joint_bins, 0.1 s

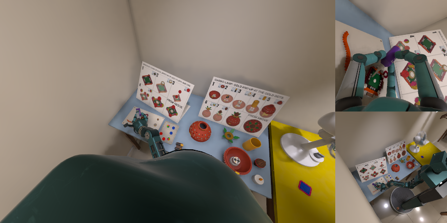R joints -52 -3 99 41 -46 27, 363 421 809, 69 70 -20, 69 -54 49, 27, tips 0 -23 152, 16 10 151, -21 12 153. Torso joints 605. Base. Camera 91 33 1487, 48 27 -84, 48 -87 0

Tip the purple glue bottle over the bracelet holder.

128 130 123 129 130 126 21 128 128 128 128 128 128 128 128 128 128 128 128 128
